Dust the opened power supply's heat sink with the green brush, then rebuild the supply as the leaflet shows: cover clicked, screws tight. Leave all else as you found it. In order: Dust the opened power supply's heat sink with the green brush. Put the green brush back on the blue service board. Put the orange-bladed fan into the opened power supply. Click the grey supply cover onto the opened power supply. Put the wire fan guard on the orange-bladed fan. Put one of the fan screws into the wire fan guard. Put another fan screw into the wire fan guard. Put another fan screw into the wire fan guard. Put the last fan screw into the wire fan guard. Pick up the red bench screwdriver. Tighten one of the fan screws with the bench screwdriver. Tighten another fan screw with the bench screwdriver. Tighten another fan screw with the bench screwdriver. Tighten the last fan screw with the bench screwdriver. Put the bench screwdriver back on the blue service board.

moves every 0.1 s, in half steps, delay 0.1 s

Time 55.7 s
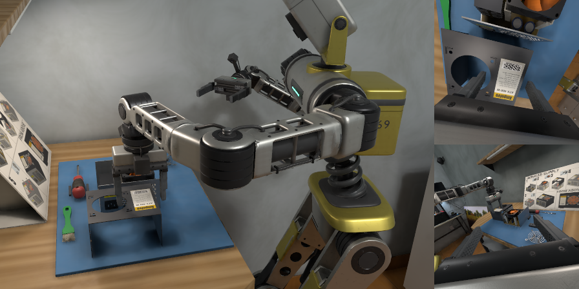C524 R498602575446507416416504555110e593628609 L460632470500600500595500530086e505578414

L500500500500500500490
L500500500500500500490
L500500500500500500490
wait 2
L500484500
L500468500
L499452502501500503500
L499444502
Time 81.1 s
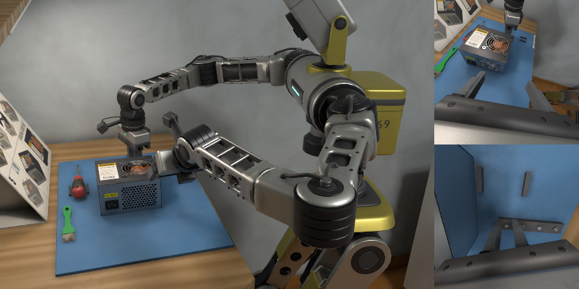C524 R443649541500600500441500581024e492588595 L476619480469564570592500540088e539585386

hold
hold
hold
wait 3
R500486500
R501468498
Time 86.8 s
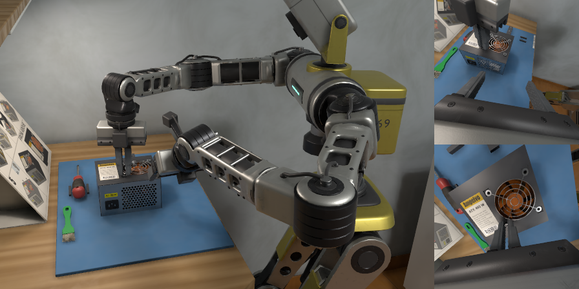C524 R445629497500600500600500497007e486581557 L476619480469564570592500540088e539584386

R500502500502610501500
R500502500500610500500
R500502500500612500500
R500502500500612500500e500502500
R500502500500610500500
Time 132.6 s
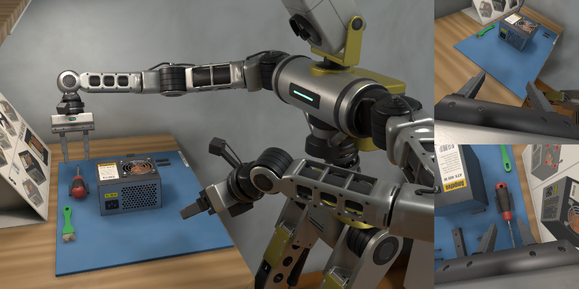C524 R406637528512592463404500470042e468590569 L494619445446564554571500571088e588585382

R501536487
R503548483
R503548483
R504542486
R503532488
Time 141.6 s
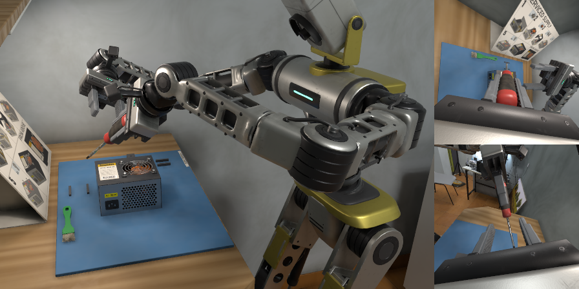C524 R441587484525533409422451461052e474601578 L449589466438565544496441581029e540570400

hold
hold
hold
B500500496
B500500486
B500500471
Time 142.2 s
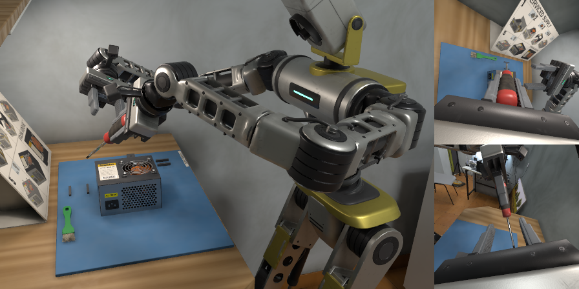C524 R441587485525533409422452461052e474601579 L448589467438564545497441581029e539570400

R500500504 L500500504 B500500456
B500500444
B500500435
R499500502 B500500430
L499498502 B500500428
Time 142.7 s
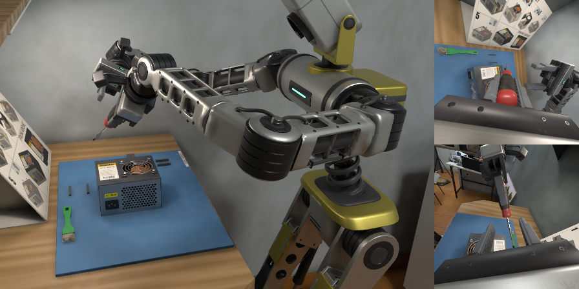C524 R438587512507533406416452477052e487601595 L442589492448565556512441580029e521570408

B500500430
B500500436
R501500498 L501500498 B500500445
B500500457
L500500496 B500500471
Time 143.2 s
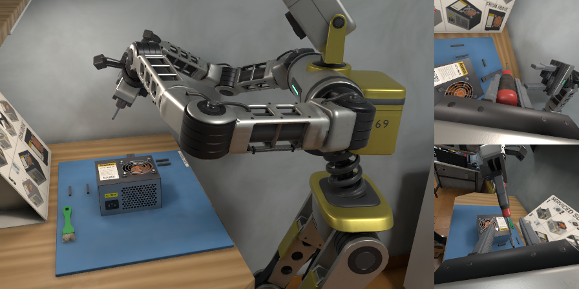C524 R442587544484533407413451498052e511601615 L441589525462565566531441575029e497570425

R499500497 B500500487
R499500495 L500498496e502492497
hold
hold
hold
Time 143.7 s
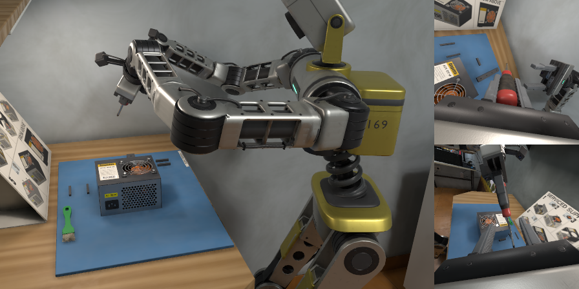C524 R443587548481533408413452501052e516601618 L442589529465564568533441574029e493569429

L499502495500486481500
L497504489497470461500
L496504486495456446500
L496504484495444439500
L495504481493436438500
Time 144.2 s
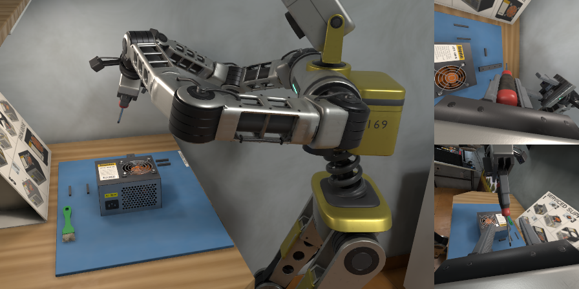C524 R443587548481533408413452501052e516601618 L441590527471576558495438578029e492566432

L496502479490430438500
L497502482487426443500
L497502482486424450500
L496502479483422455500
L496502479480420460500
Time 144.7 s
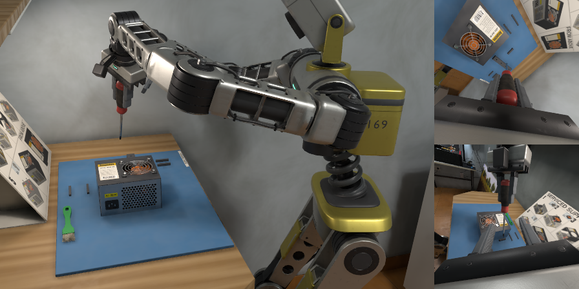C524 R443587548481533408413452501052e516601618 L440591521485593534422467553029e491557445

L496500479476418465500
L496500479475416471500
L497500482477416477500
L498500485478418482500
L497508489484430488500
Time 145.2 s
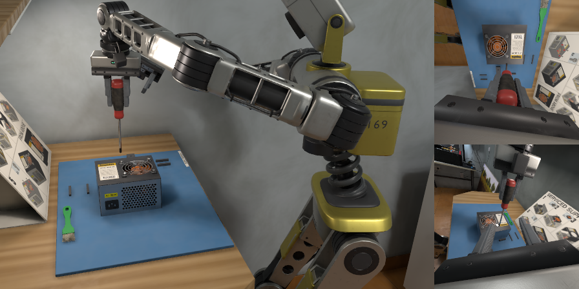C524 R443587548481533408413452501052e516601618 L440591516497600507401498484029e491552462

L499516495491448495500
L498514496496472500500
hold
L502500501
hold
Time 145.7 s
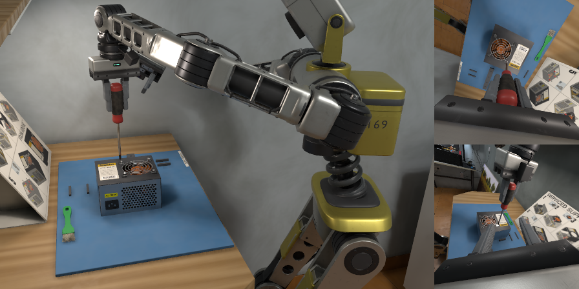C524 R443587548481533408413452501052e516601618 L439593515500600499412500453029e492552468

hold
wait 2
L500504500
L500510500503500499500
L500514500
L500516500501506498500
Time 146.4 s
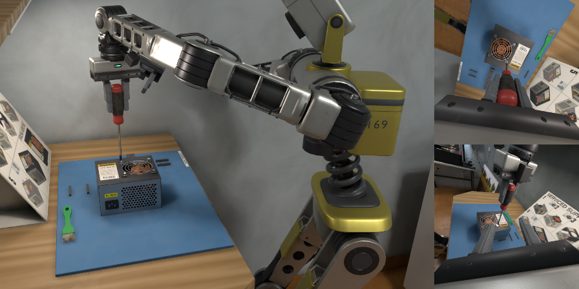C524 R443587548481533408413452501052e516601618 L439594515500600500411500454029e492553467

L501518503500544500500
L499518502498586499500
L499518502499606497500
L499518502499610497500
L500518500501610498500
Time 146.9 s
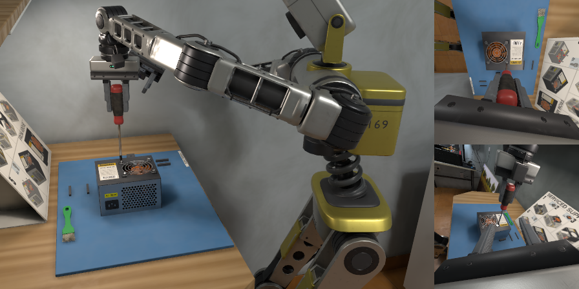C524 R444587548481533408413451501052e516601618 L440594515499600500400499493029e492553467

L500518500501610498500
L500518500499610497500
L500518500498612499500
L500518500498612499500
L500518500499610497500
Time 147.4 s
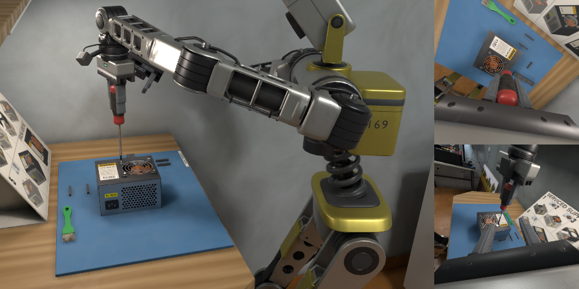C524 R443587548481533408413451501052e516601618 L439594515499600501448499586029e491554466

L500518500498610496500
L500518500497610498500
L501518498498610499500
L499518497498610499500
L499518497497610498500
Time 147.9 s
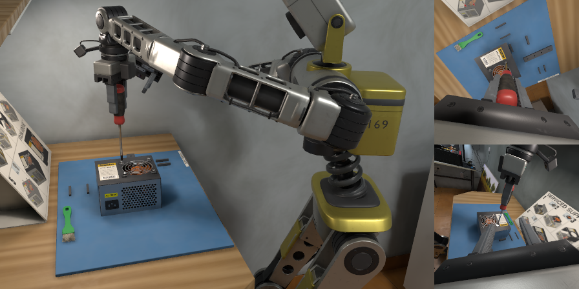C524 R444587549481533408413451501052e516601618 L440594515499600501535499594029e491555466

L498518499496610500500
L497518498497610501500
L495518497498610499500
L495518497499610502500
L496518500499610502500
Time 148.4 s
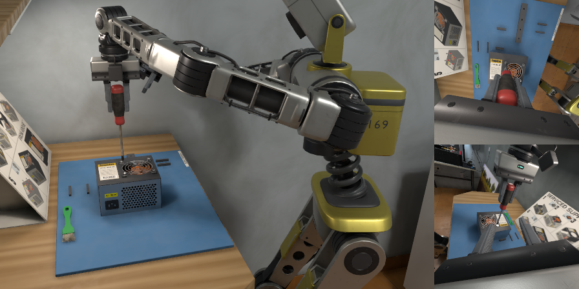C524 R444587548481533408413451501052e516601618 L440594515500600501598499521029e491556467

L496518500499610502500
L495518501499610502500
L493518500501610503500
L493518500501610503500
L495518501502610501500
